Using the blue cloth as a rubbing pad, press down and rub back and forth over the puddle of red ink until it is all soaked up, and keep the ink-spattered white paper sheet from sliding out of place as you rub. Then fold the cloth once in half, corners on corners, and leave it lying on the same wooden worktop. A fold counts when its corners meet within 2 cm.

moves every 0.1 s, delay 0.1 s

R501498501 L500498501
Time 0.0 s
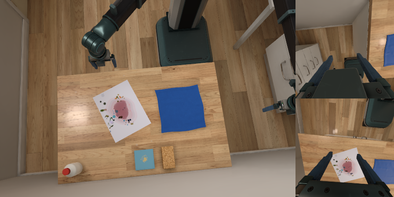C578 R443744341500600501600500508080e459681360 L640744286500600500400500491080e637681311

R500498499500502499500 L493498501499502501500
R500498496499506497500 L483498502498505503493
R499498493499511496500 L469498502497508505500
R499498490500514494500 L457497502495511507489
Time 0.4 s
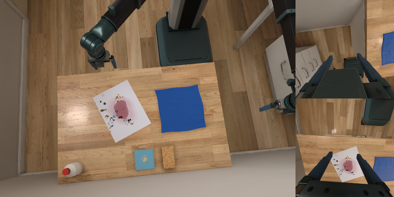C578 R443744339502600500600498502080e458681360 L634744286497600498400497496078e635681312

R500497488500516492500 L450496502494513508500
R500497487500517492500 L449496502493514508495
R500496488501516493500 L450495502493514507500
R499495488502516492500 L450494503493513507496
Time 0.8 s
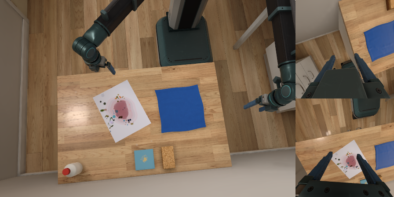C578 R442744334513599498597487477080e451681355 L612743287485598491402487517064e623681317

R499495487502517492500 L450493503492513507500
R500495488502516492500 L450492502492513507496
R500494488502516492500 L450492502492513507500
R499494488503516492500 L450491502491513506495
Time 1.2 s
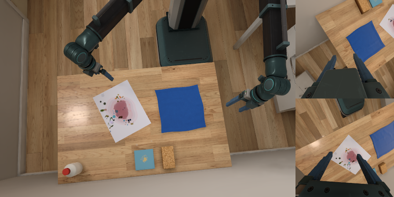C578 R442742328524597497586477454080e444681350 L590741287473595484410480538056e611681323

R500493488504516492500 L450490502490512506500
R500493487504516492500 L450489503490512506496
R500492487504516492500 L452489503490512506500
R500492488505515492500 L451488502490512506496
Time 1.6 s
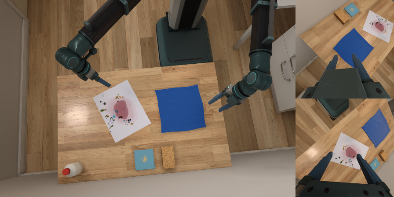C578 R441740322534594495570471435080e437681345 L570738288463590478419480555047e598681327

R500491488505515492500 L451488502490512505500
R500490488506515491500 L451487502489511505495
R500490488506515491500 L452486502488510505500
R500490487506515492500 L452485503488511505496
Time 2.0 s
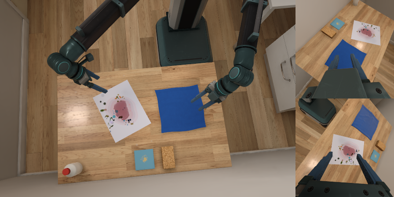C578 R440737316546589493546470416080e430681339 L545733289450582471434485573038e584681331

R500490488507514492500 L452485503488511504500
R500489488508514491500 L452485502488510504500
R500488488508514491500 L458486502489508504500
R500488488508514491500 L469488502491506503500
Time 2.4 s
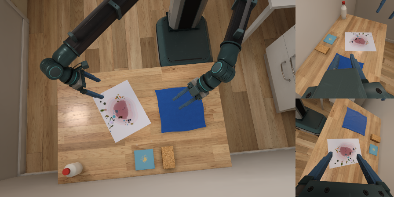C578 R440734310555583491522475406080e424681334 L523727290441573466447496585034e571681335

R500487488508513491500 L483491502495504502500
R500487487509513491500 L495495501498501501497
R500487487509513491500 L500497501500500501497
R500486488510512491500 L501498502500500500497
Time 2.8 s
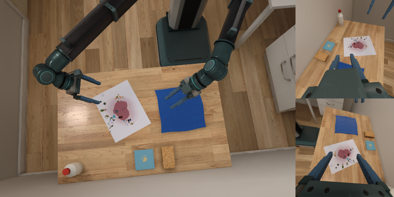C578 R439729303564576490499487401080e418681329 L516725290438570464450500587034e565681336

R500487490509510492500 L501498501
R500490492506508494500
R501493496503505496500
hold
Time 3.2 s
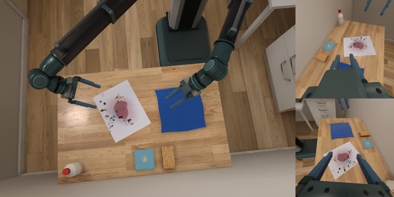C578 R439726299570570488484499401080e413681325 L516725290438570464450500587031e565681336

R501497501500500500500
hold
hold
hold
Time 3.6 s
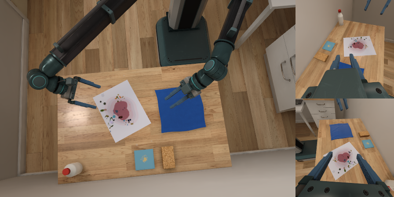C578 R439725299571570488484500401080e412681325 L516725290438570464450500587031e565681336

hold
L502497502
hold
hold
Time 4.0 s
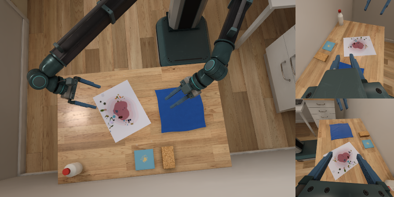C578 R439725299571570488484500401080e412681325 L517725290438570464450500587031e565681336

L501498502500500500500
hold
hold
R501498501 L501498501
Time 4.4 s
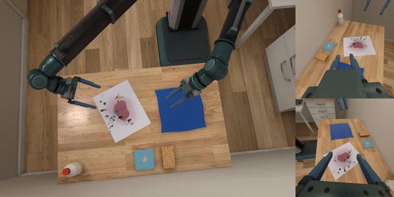C578 R439725299571570488484500401080e412681325 L517725290438570464450500587031e566681337

R501501501e499504499 L501502501e500504499
R501507501e499510499 L501507501e500510499
R501512501e499515499 L501513501e500515499
R501516501e500518499 L501517501e500518499
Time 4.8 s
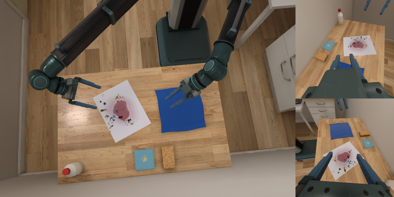C578 R439728299571570488484500401080e412683325 L517728290438570464450500587031e566683337

R501520501e501520499 L501521501e499520498
R501524502e503521499 L501525501e497521498
R501526502e503522499 L501526501e497522498
R501523501e501521499 L501523501e499521499
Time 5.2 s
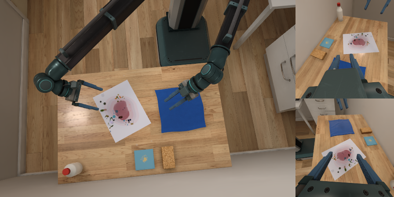C578 R439737299570570488484500401080e413692325 L517737290439571465450500587031e565692336

R501522501e500521498 L501522502e499521499
R501522501e500521499 L501522501e500521499
R501521501e499521499 L501522501e499521499
R501523501e500521499 L501523501e499521499
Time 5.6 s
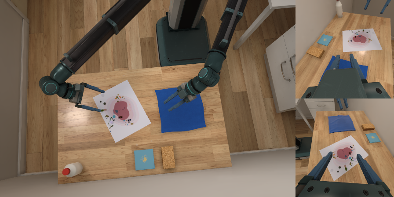C578 R439748299570571489484500401080e413702324 L517748290439571465450500587031e565702336

R501523501500500498500e500522499 L501523501e499522499
R501522501e500522499 L501523501e499522499
R501522501e499521499 L501522501e499521499
R501521501e499521500 L501522501e500521499
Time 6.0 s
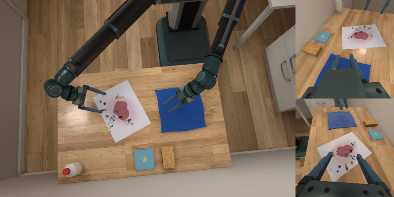C578 R439758299570571489484500401080e413712324 L517758290439571465450500587031e565712336

R501522501e500521500 L501522501e499521499
R500523501e500521500 L501523501e499521499
R500522501e500521500 L500522501e499521499
R501522501e500521500 L500522501e499521499
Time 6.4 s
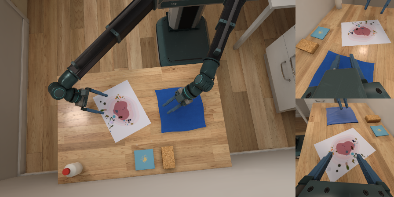C578 R439768299570571489484500401080e413722324 L517768290439571465450500587031e565722336

R501522502e500521500 L501522501e499521499
R501522501e500522500 L501522501e500522499
R501519501e499521500 L501520501e501521500
R501515501e497520500 L501515501e502520501
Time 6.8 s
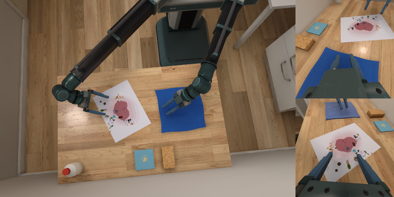C578 R439778299570571489484500401080e413732324 L517778290438571465450500587031e565732336

R500509501e498514500 L501510501e502514501
R501503501e499506500 L501503502e500506500
R501498501
hold
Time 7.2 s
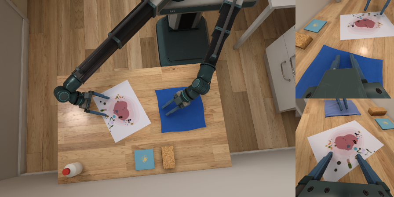C578 R439783299571570489484500401080e412738324 L517782290438569464450500587031e566738337

hold
R501498501 L501499500
R501501501500498502500 L502502501501501498500
R502505501500496505500 L503505501502503496500
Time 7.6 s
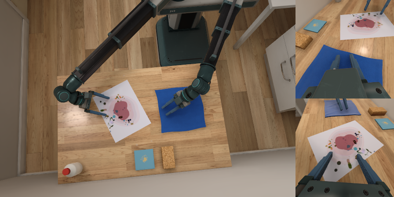C578 R439783299571570489484500401080e412738324 L517782290438570465451500587031e566738337

R502507500500494506500 L503508500503504494500
R502507500501494507500 L503509500504504493500
R501506501501496506500 L502507501503503495500
R501504501500498505500 L502503501502502497500
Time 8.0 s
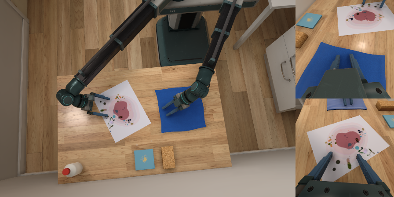C578 R439786298565576495492500400080e416738321 L518786290442576471455500590031e564738332

R501504500500500504500 L502502501
R501503500500500503500 L502502501
hold
hold
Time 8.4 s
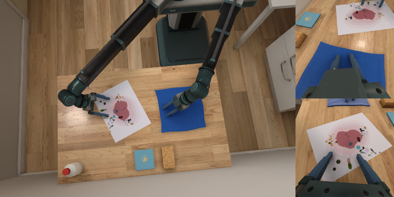C578 R439787299562579496493500400080e417738320 L518786291443577473457500590031e563738331

R501502499 L499500500500500500490
R501501499500501500500 L498499500499500501490
L497499499499500501490
R501501499499500501500 L496499499
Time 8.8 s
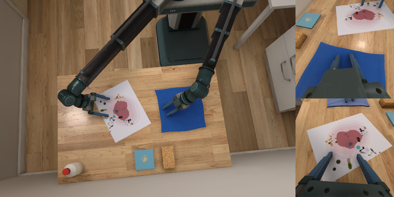C578 R439787299563578496493501400080e417738320 L518786291442577472457500590031e563738331

L496499499500500500490
L496499500500500500490
L496499500500500500490
L496499500500500500490
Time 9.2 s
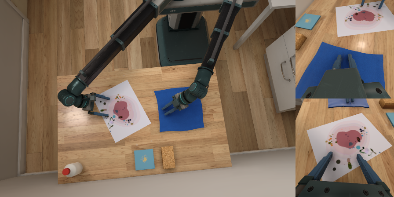C578 R439787299563578496493500400080e417738320 L516786290442576472457500590020e562738331

L498499499500500500493
L500499499500500500494
hold
hold
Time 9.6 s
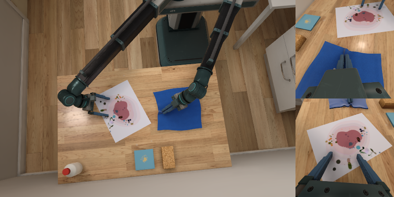C578 R439787299563578496493500400080e417738320 L515786290442576472457500590004e561738331

hold
hold
hold
hold
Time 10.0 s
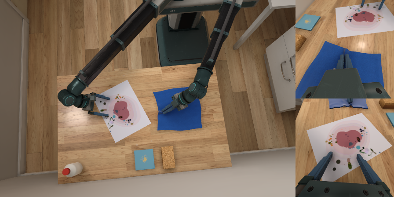C578 R439787299563578496493500400080e417738320 L515786290442576472457500590004e561738331

L500500499
hold
hold
hold
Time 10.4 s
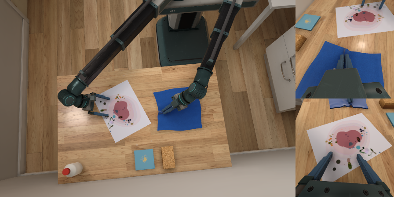C578 R439787299563578496493500400080e417738320 L515786290442577472457500590004e561738331

L487497502499500502500
L472495505499500503500
L461496507499500502500
L454497508499500502500
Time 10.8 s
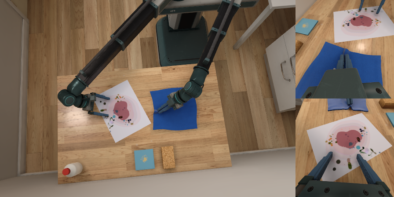C578 R439787299563578496493500400080e417738320 L507785291440575471457500590004e557738332

L452498509
L452498509
L452499509
L453499509
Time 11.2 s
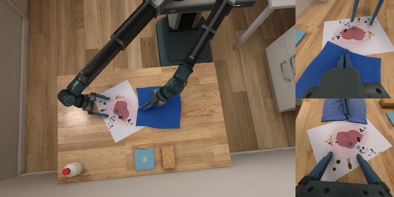C578 R439787299563578496493500400080e417738320 L486785295439574471457500590004e539738335

L451499510
L451499509
L453500509
L455500509500500500500
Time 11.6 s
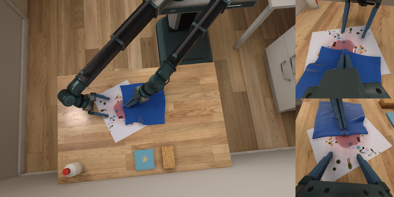C578 R439787299563578496493500400080e417738320 L464785300439574471457500590004e520738338

L465500506
L478500504501500500500
L489503503501500498500
L497505500502500497500
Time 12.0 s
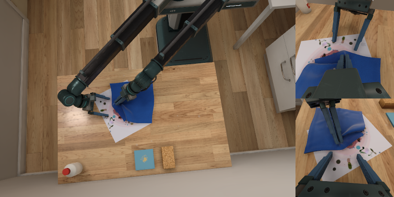C578 R439787299563578496493500400080e417738320 L450785303440575471457500590004e505738340

L502503492501500498500
L504501484500500499500
L505501476
L504500471
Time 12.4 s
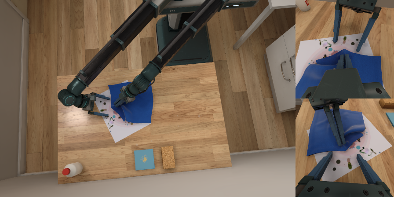C578 R439787299562578496493500400080e417738320 L450786299442577472457500590004e503738337

L502500473
R501501500 L502501479
L504501494
L507500509
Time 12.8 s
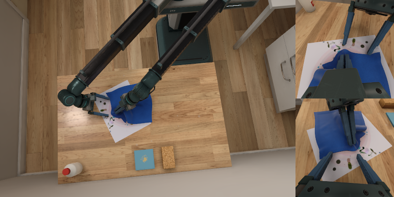C578 R439787299562578496493500400080e417738320 L451786291442577473457500590004e503738328

L509501521
L508501528
R501501499 L506501527
L504501521
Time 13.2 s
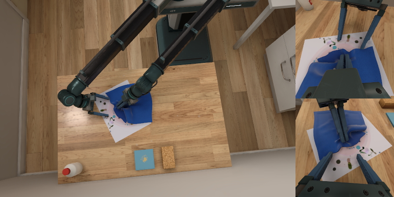C578 R439787299563578496493500400080e417738320 L454786299442577472456501590004e506738335

L504501505
L505501489
L506501477
L505501470
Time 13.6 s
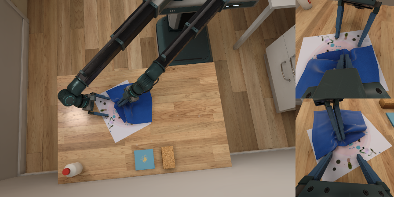C578 R439787299562578496493500400080e417738320 L455786299442577472457500590004e507738337

L504501471
L503500477
L506500493
R501501500 L509501509
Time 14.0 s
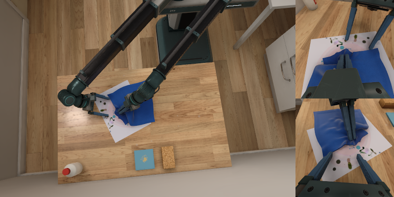C578 R439787299562578496493500400080e417738320 L456786290442577472457500590004e508738328

L510501521
L509501528
R501501499 L507501527
L505501521
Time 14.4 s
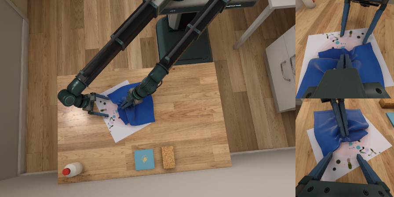C578 R439787299563578496493500400080e417738320 L460786299442577472456500590004e511738335

L506501507
L507501495
L507501485
L507501480
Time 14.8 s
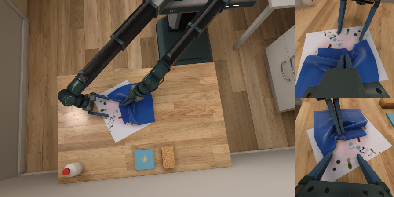C578 R439787299563578496493500400080e417738320 L462786300442577472457500590004e513738338

L505501480
L504501483
L503501489
hold
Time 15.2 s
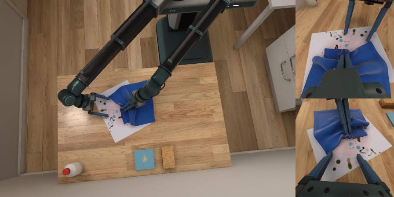C578 R439787299562578496493500400080e417738320 L463786294442577473457500590004e514738332

hold
R501501500
hold
hold
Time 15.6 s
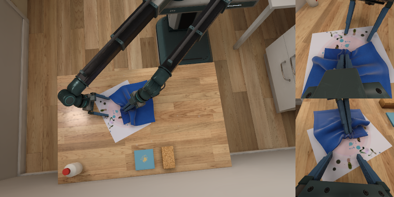C578 R439787299562578496493500400080e417738320 L463786294442577473457500590004e514738331

hold
hold
R501501499 L503499497499500500521
L505498497499500501536
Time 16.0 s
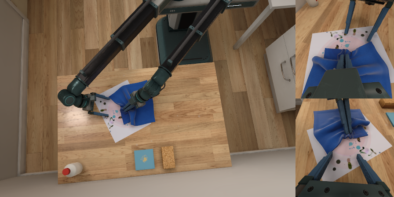C578 R439787299562578496493500400080e417738320 L463786294442577473457500590004e514738331

L505498498
L504499500
L504499500
L504497500499500501503
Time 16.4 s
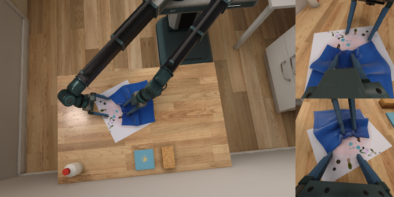C578 R439787299563578496493500400080e417738320 L465786293441576472457500590039e516738331

L504489501496500506500
L505481502494500510513
L515480506495502511500
L526482510497506510516
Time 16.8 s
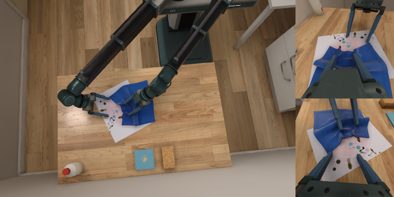C578 R439787299563578496493500400080e417738320 L467781294434568468457501590054e521738334

L537489517498509506500
L542496522499512502512
L544501524500513499500
L539506521502512497500
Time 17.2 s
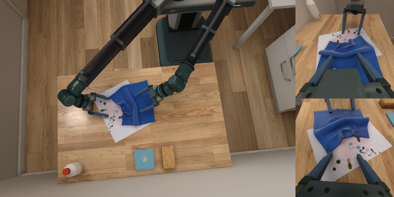C578 R439787299563578496493500400080e417738320 L484777302425562477471500596080e541738338

L527514514503509491500
L514521506503504487500
L504518502502501488500
L503512501502500492500
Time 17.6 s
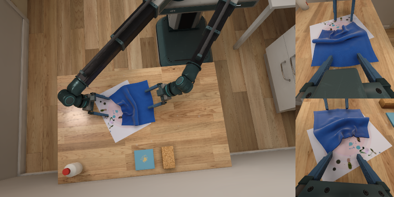C578 R439787299563578496493500400080e417738320 L494784307433573487481500598080e548738337

L511506499501500496500
L520502497
L532500496500501499500
L540500495
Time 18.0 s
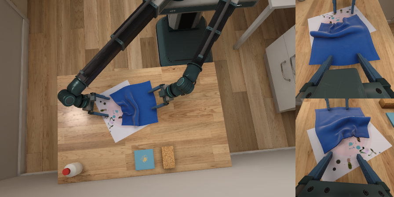C578 R439787299563578496493500400080e417738320 L500786306437577488482500598080e550738336

L544500492500501500500
L544500490500502500500
L544500489500502500500
L544500490500502500500
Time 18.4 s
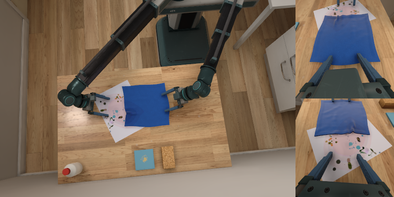C578 R439787299563578496493500400080e417738320 L519786302436577490484500599080e565738333

L545500493
L544500496500501500500
L544500499500501499500
L544500500500501499500
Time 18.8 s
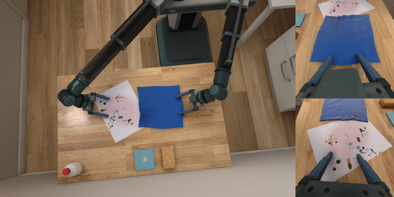C578 R439787299563578496493500400080e417738320 L538786299436576491486500599080e582738330

L544500502
L543500502
L536500502
L524500502
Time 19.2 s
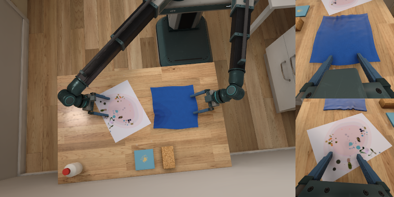C578 R439787299563578496493500400080e417738320 L555786300436577491487500599080e599738330

L512500501
L504500500
L500500500500501500500
hold
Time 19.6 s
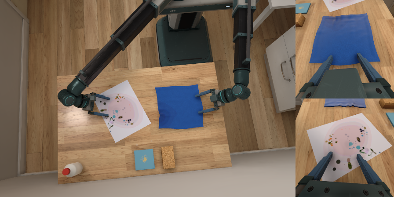C578 R439787299563578496493500400080e417738320 L562786300436577491487500599080e605738331

hold
hold
R501496499e503495501 L500495500e499495500
R501488499e503487501 L500487500e499487500
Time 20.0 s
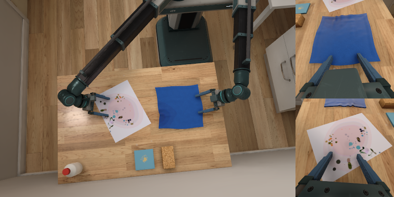C578 R439787299562578496493500400080e417738320 L562786300436577492488500599080e605738331

R502480501e502481501 L500480501e499481500
R501479502e501481501 L500479502e499481500
R500485502e500488500 L501486501e499488500
R500493501
